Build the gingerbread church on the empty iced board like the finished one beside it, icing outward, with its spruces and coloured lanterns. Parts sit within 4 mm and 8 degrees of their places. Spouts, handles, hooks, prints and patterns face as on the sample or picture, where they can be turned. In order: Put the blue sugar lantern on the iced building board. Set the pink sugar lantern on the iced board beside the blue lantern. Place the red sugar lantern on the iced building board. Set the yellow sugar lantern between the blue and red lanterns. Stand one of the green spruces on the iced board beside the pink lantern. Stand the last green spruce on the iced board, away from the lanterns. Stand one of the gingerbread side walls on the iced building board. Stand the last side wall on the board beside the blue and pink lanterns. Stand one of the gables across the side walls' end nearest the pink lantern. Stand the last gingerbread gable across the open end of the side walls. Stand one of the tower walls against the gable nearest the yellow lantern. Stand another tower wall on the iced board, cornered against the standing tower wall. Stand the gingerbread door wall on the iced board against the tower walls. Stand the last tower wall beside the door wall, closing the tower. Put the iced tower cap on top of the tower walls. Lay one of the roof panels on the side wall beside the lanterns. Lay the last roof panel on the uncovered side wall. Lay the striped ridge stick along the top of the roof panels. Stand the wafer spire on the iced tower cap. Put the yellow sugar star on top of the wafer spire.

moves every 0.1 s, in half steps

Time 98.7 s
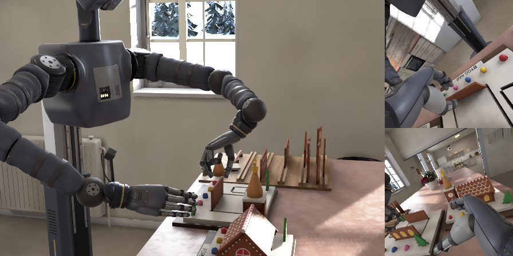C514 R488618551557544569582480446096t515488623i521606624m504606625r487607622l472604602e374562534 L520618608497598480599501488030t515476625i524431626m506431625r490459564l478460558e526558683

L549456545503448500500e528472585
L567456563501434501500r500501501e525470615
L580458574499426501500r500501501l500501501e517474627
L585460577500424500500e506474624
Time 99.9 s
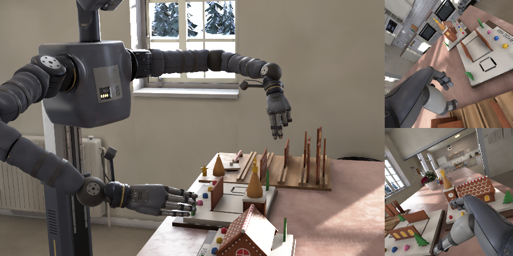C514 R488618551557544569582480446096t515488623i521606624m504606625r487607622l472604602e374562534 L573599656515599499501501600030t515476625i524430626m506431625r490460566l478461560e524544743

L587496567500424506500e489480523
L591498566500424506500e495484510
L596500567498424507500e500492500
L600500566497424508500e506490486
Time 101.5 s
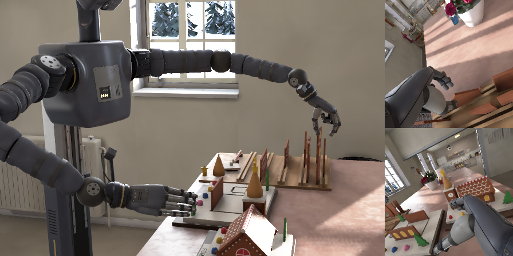C514 R488618551557544569582480446096t515488623i521606624m504606625r487607622l472604602e374562534 L621607689500600500403500523030t515476625i524431626m506431625r490460566l478461560e528544732

L501526499
L501534499500502500500i500506500m500505500e500510492
L500534500t500494500i500506500m500505500
L500532500t500495500i500506500m500505500
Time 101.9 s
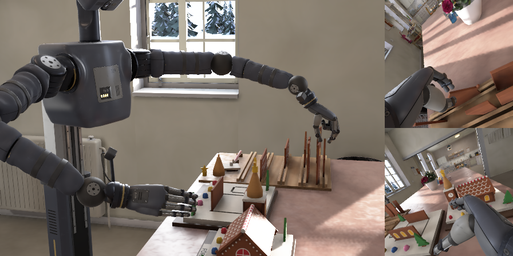C514 R488618551557544569582480446096t515488623i521606624m504606625r487607622l472604602e374562534 L621615689500600500403500525015t515468625i524438626m506437625r490460566l478461560e528546731

L499526499t500495500i500506500m500505500
L500514500t500494500i500506500m500505500
Lt500494500i500506500m500505500
Lt500494500i500507500m500505500
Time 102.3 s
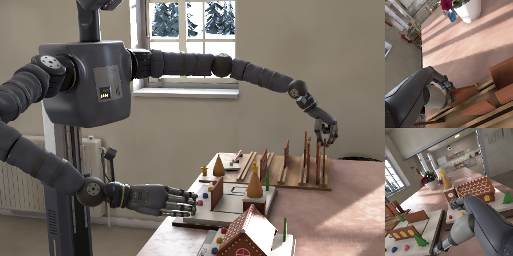C514 R488618551557544569582480446096t515488623i521606624m504606625r487607622l472604602e374562534 L621617689500600500403500525004t515463625i524444626m506443626r490460566l478461560e528548730

Lt500499499i500502499m500505500
L499498501t500493498i499505498m500502499
L500484500t501486496i498507497m500504498r500500498l501499498
L500464500t502478492i498507496m499505496r500500497
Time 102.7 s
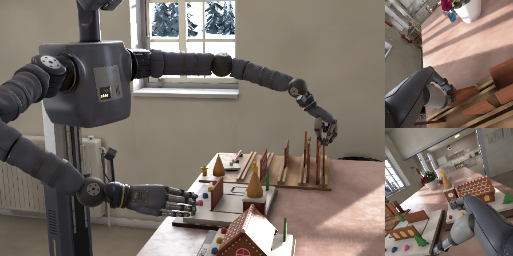C514 R488618551557544569582480446096t515488623i521606624m504606625r487607622l472604602e374562534 L621615689500600500403500525002t515464626i524448626m506446625r490460565l479461559e528548730

L500434500t502476491i498507497m499506497l501499497
L499410499i498509496m499506496r500500497l501500497
L496394498t502480493m500509496r500500497e497450511
L492386494501502501500l500500498
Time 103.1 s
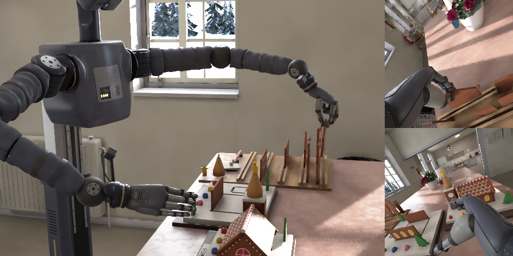C514 R488618551557544569582480446096t515488623i521606624m504606625r487607622l472604602e374562534 L621595688500600500403500525001t515461625i525446626m507444625r490460562l479461556e528540733

L482384483501506501500r500500497l500500498
L469392469501510504500
L456404454503514506500r500499497l500499498
L442414439503518506500e493456495
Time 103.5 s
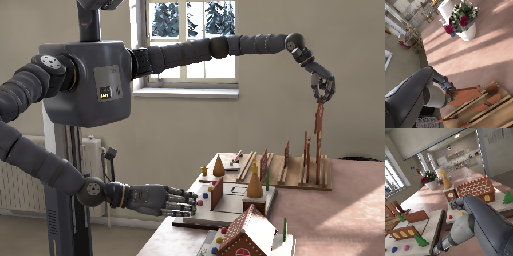C514 R488618551557544569582480446096t515488623i521606624m504606625r487607622l472604602e374562534 L615575682498600501405497531001t515461625i525446626m507444625r490460559l479460554e526530735

L433428431504520507500
L428442425504522510500t503480492r500499498l500499498
L425456420504524510500
L425464417505526509500e500476476
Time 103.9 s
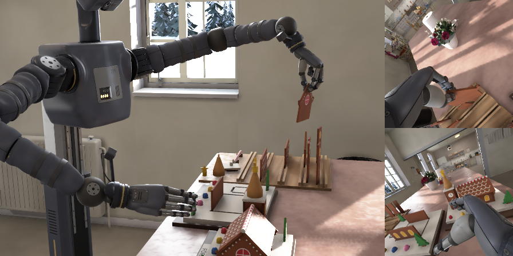C514 R488618551557544569582480446096t515488623i521606624m504606625r487607622l472604602e374562534 L597562664492600506413490548001t515461625i525446626m507444626r490459557l478459551e526523732

L425472414505526509500i496511496m498510495r500499499e502474466
L424478410505526509500e502480460
L424484407505526506500e504484453
L426488405505528506500e504484445
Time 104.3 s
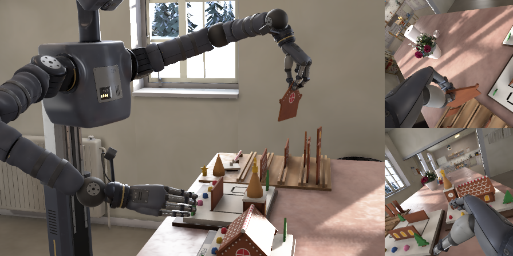C514 R488618551557544569582480446096t515488623i521606624m504606625r487607622l472604602e374562534 L582558647489599511423484562001t515461625i524445627m506445625r490458556l478459551e526519723

L429496406507528507500e505488437
L431502406507528507500e504492429
L432508403505528506500e501496426
L433514402507530505500e497500419
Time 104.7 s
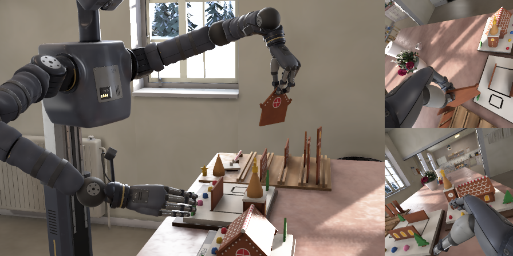C514 R488618551557544569582480446096t515488623i521606624m504606625r487607622l472604602e374562534 L567558626487597519439478576001t515461625i524445627m506445625r490458556l478459551e527517708

L436520402507530505500e495504413
L436524402505532503500e491510412
L434528403506532500500e486514410
L434536406506532500500e481518410
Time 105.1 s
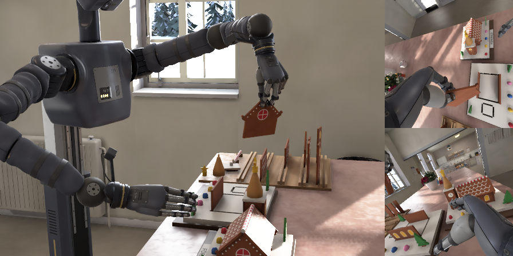C514 R488618551557544569582480446096t515488623i521606624m504606625r487607622l472604602e374562534 L551564602492596528462471588001t515461625i524445627m506445625r490458556l478459551e525519689

L433538410506534500500e476522411
L431542414506536500500e472528415
L429546418506538500500e466528417
L426552424504538499500e463530420
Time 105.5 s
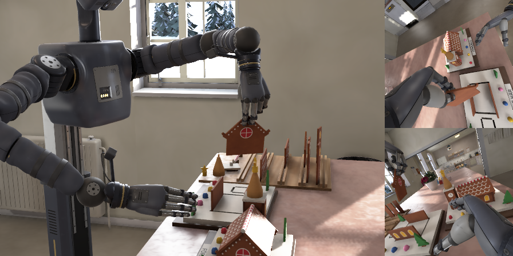C514 R488618551557544569582480446096t515488623i521606624m504606625r487607622l472604602e374562534 L536574583500594533488467594001t515461625i524445627m506445625r490458556l478459551e519524669

L424560431504538499500e463542429
L428570441504538499500e465558437
L439582453503536497500e469558450
L451594469503532497500e475556463
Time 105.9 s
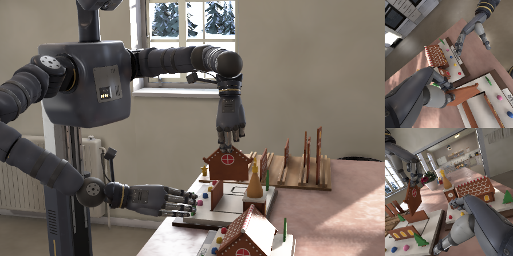C514 R488618551557544569582480446096t515488623i521606624m504606625r487607622l472604602e374562534 L522591571511593535514464592001t515461625i524445627m506445625r490458556l478459551e511535655

L470598487501524499500e488556481
L486596502501516499500i498512495m500508496r499499500e497562497
L498576510
L502552509500502500500
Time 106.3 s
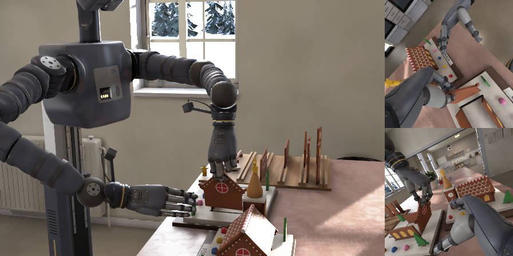C514 R488618551557544569582480446096t515488623i521606624m504606625r487607622l472604602e374563534 L519610571515592535523462590001t515462625i525446626m506445625r490457556l478459551e509548653

L503524506
hold
hold
hold
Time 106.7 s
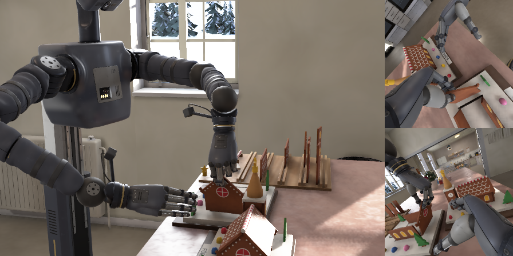C514 R488618551557544569582480446096t515488623i521606624m504606625r487607622l472604602e374562534 L519612571515593535523463590001t515462625i525447626m506445625r490457556l478459551e509550653

hold
hold
hold
hold
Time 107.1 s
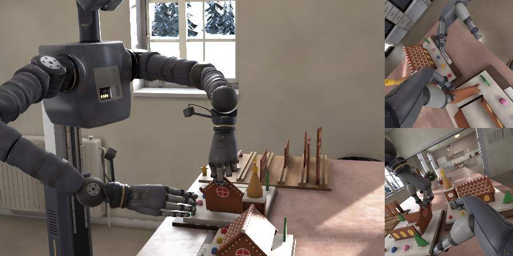C514 R488618551557544569582480446096t515488623i521606624m504606625r487607622l472604602e374562534 L520612571515593535523463590001t515462625i525447626m506445625r490457556l478459551e510549653

hold
L504502504506496495500
L504506507513494488500
L504508507516492485500e477506480
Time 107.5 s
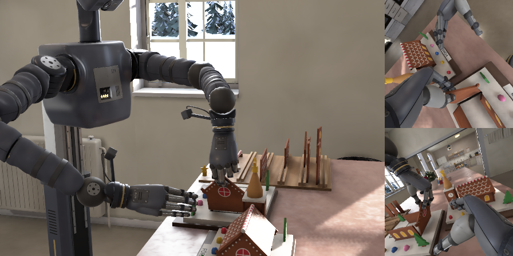C514 R488618551557544569582480446096t515488623i521606624m504606625r487607622l472604602e374562534 L521613573519589541518456588001t515462625i525447626m506445625r490457556l478459551e508549652

L503508506515492487500
L501508504509496492500
L499508501
L500506500
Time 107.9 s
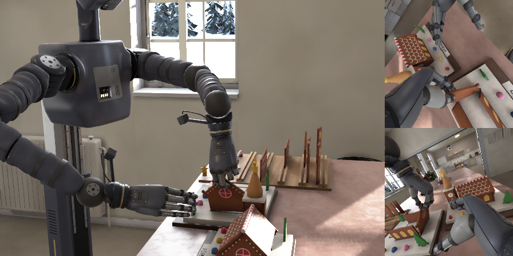C514 R488618551557544569582480446096t515488623i521606624m504606625r487607622l472604602e374562534 L521615573522586546514450586001t515462625i525447626m506445625r490457556l478459551e505550649

L500504497500498500500
L497500497497498500500
L497498500493500501500
L502494511486500502500
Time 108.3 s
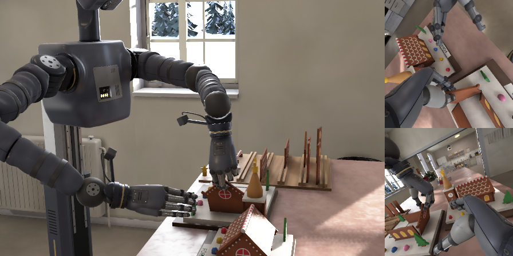C514 R488618551557544569582480446096t515488623i521606624m504606625r487607622l472604602e374562534 L521615573521587544513453587001t515462625i525447626m507445625r490457556l478459551e506551650

L504492523478500506500
L504490529474502507500
L501490531477502507500
L498492528477502507500
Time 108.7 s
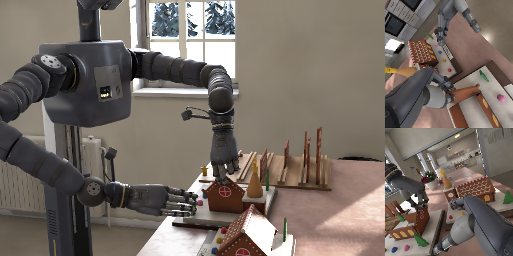C514 R488618551557544569582480446096t515488623i521606624m504606625r487607622l472604602e374562534 L521614578517595527516471594001t515462625i525447626m507445625r490457556l478459551e518552665

L500494524477502507500t504479492
L503498521483502508500
L506504522487500509500
L511502515488500511500
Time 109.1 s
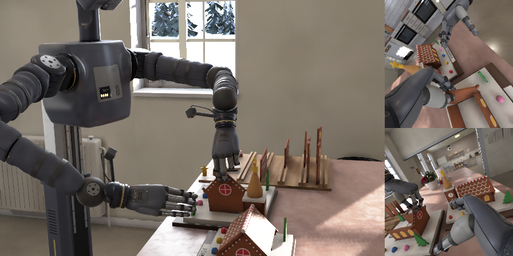C514 R488618551557544569582480446096t515488623i521606624m504606625r487607622l472604602e374562534 L522613582512598513518485597001t515462625i525447626m507445625r490457556l478459551e524555677

L512508513491502511500
L512510511494502508500
L512506508494500505500
L507504507496500504500
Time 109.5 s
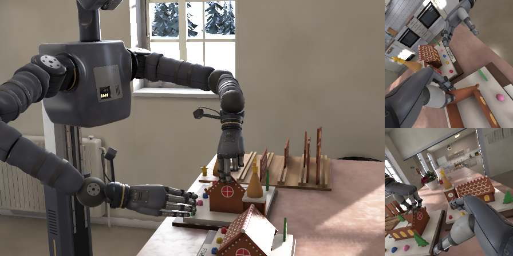C514 R488618551557544569582480446096t515488623i521606624m504606625r487607622l472604602e374562534 L524615584506599508519491598001t515462625i525447626m507445625r489457556l478459551e525558682

L504504507496500501500
L503504503
L501506501
hold
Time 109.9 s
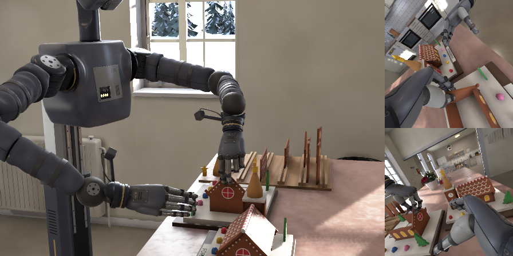C514 R488618551557544569582480446096t515488623i521606624m504606625r487607622l472604602e374562534 L525616585506600506519493598001t515462625i525447626m507445625r490457556l478459551e526560684

hold
Lt505479492
hold
L500500500t504484495i497508497m499506497
L500498500t501495498i499503499m500502499
Lt500501500i500499500m500499500
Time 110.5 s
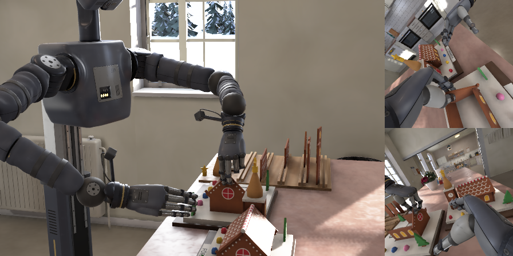C514 R488618551557544569582480446096t515488623i521606624m504606625r487607622l472604602e374562534 L525617585506600506520493598002t515463625i525446626m506444625r490457556l478459551e525560684

Lt500502500i500498500m500498500
Lt500503500i500497500m500497500
Lt500504500i500496500m500496500
Lt500506499i500493499m500494500r500501502l500500503
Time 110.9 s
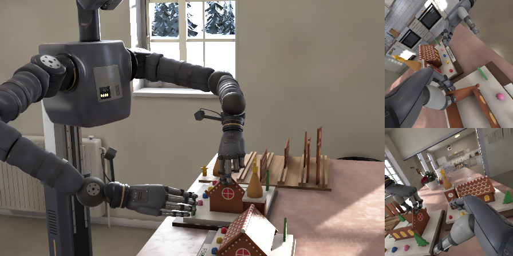C514 R488618551557544569582480446096t515488623i521606624m504606625r487607622l472604602e374562534 L525616585506600506519493598010t515466625i525442626m507440625r490457556l478459551e526560684

Lt500503499i499495499m500497500r500502506l500501503
Lr500501504l501502506
Ll501501504
Lr500500502l500500503
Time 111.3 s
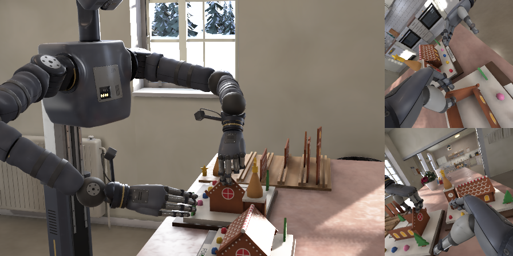C514 R488618551557544569582480446096t515488623i521606624m504606625r487607622l472604602e374562534 L525616585506600506519492598015t515469624i524438625m506438625r490459561l478460556e526560684

L500500500499500501500l500500502
Lr500500502
Lr500500502
Lr500500502l501500501
L499490501t500507500i500492500m500492500r500500502e504484502
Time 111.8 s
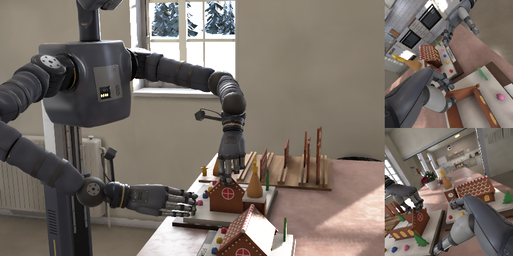C514 R488618551557544569582480446096t515488623i521606624m504606625r487607622l472604602e374562534 L525616585506600506520493598015t515469624i524438625m506438625r490459563l478460558e526560684

L499474501e506478500
L500456500i500494500l500501501
L500446500m500498500r500501501
L505450509500496500500
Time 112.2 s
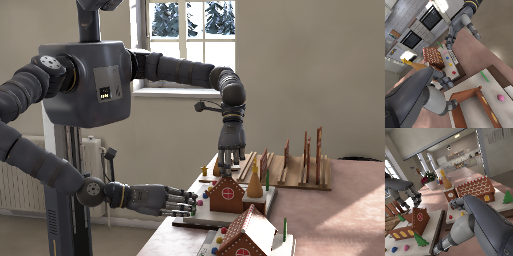C514 R488618551557544569582480446096t515488623i521606624m504606625r487607622l472604602e374562534 L525608585506600506520493598029t515475624i524431625m506430625r490459565l478461560e527555684

L513464523500492500500
L527476545500486500500
L542484570500478500500
L553488592500472500500e516488593
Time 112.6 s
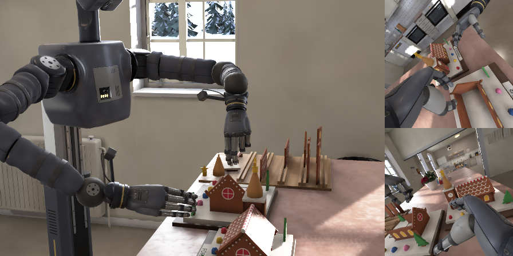C514 R488618551557544569582480446096t515488623i521606624m504606625r487607622l472604602e374562534 L530602594506600506509493599030t515475624i524431625m506431625r490460566l478461560e530552694

L558492601499470501500e512486603
L561496604497466500500e504490604
L563498602499464499500e498494599
L563496600499462501500e491494597
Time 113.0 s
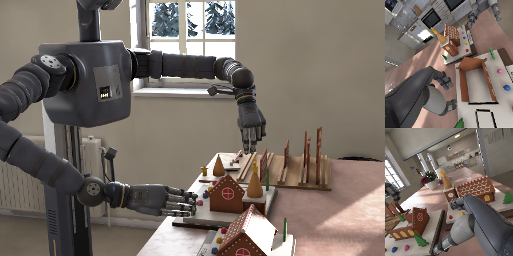C514 R488618551557544569582480446096t515488623i521606624m504606625r487607622l472604602e374562534 L544601616504600506483495598030t515475624i524431625m506431625r490460566l478461560e531549717

L564498598499460501500e485494591
L565498600499456499500e481494584
L565498600499450499500e479494575
L567498598496446498500e476496570
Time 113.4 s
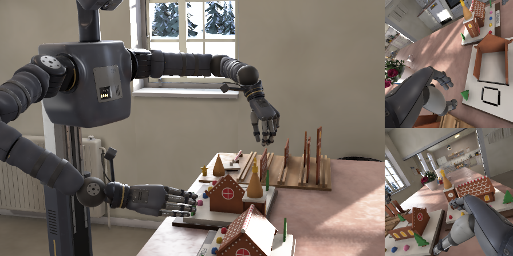C514 R488618551557544569582480446096t515488623i521606624m504606625r487607622l472604602e374562534 L558600638502600505451497587030t515475624i524431625m506431625r490460566l478461560e527548736

L570498596496444498500e475498562
L568500597496446498500e476498554
L568500597497448497500e476496548
L568502600497454497500
